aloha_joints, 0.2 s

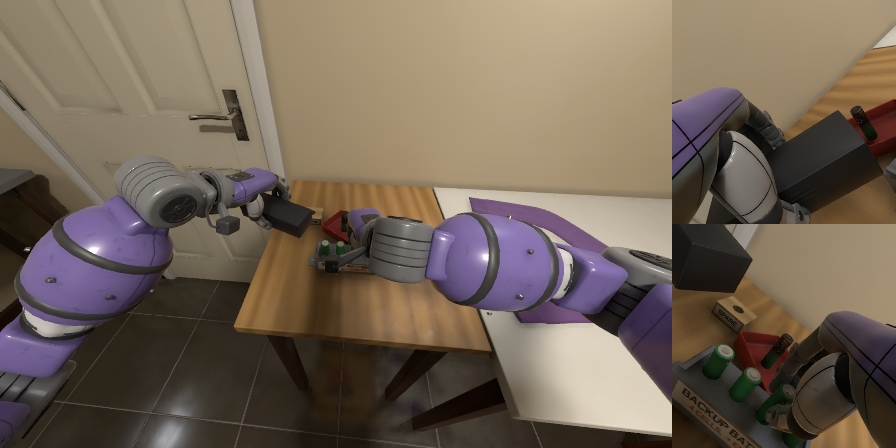R joints 90 39 -76 128 18 -88 77, 504 -58 75, 23 2 -97, 97 8 23, 10, tips 15 34 124, 23 59 126, 6 59 125, -10 43 56. L joints 65 38 -28 122 41 -71 19, 553 111 138, 29 -16 -94, -83 46 -33, 51, tips 14 -12 124, 21 -77 126, 4 -78 125, -13 -79 121. Torso joints 368. Camera 187 -3 451, 72 -2 -70, -3 -100 0
[1.141, 0.670, -0.482, 2.128, 0.721, -1.244, 0.325, 0.53, 0.014, -0.012, 0.124, 0.021, -0.077, 0.126, 0.004, -0.078, 0.125, -0.013, -0.079, 0.121, 1.579, 0.685, -1.331, 2.243, 0.321, -1.534, 1.335, 0.11, 0.015, 0.034, 0.124, 0.023, 0.059, 0.126, 0.006, 0.059, 0.125, -0.010, 0.043, 0.056, 0.368]

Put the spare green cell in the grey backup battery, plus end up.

[1.141, 0.671, -0.482, 2.128, 0.720, -1.244, 0.325, 0.37, 0.014, -0.045, 0.116, 0.020, -0.061, 0.123, 0.004, -0.068, 0.122, -0.012, -0.075, 0.121, 1.579, 0.687, -1.353, 2.235, 0.308, -1.519, 1.349, 0.00, 0.016, 0.054, 0.117, 0.021, 0.048, 0.121, 0.006, 0.051, 0.121, -0.010, 0.043, 0.056, 0.368]
